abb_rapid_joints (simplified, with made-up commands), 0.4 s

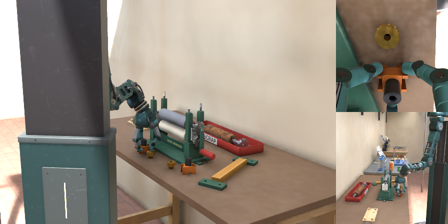R joints 10 12 80 -38 -86 -92, 452 -131 30, 7 3 -100, 10 99 3, 44, tips 0 -25 152, 22 13 153, -35 20 153. Torso joints 782. Base. Camera -1183 -336 574, 97 7 -24, 7 -100 1
MoveAbsJ [10.4,12.2,79.6,-37.8,-85.5,-92.3], v10, fine, tool0;
g_MoveTo 44.1;
Set_thumb [0.0,-25.4,152.4];
Set_index [22.2,12.8,152.9];
Set_middle [-34.7,20.0,152.6];
Set_torso [781.8];
Set_base [0.0,0.0,0.0];

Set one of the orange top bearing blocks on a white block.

MoveAbsJ [10.4,12.2,79.6,-37.8,-85.6,-92.4], v10, fine, tool0;
g_MoveTo 25.9;
Set_thumb [0.0,-25.0,152.3];
Set_index [22.3,12.8,152.0];
Set_middle [-19.3,11.5,154.0];
Set_base [0.2,0.0,0.0];
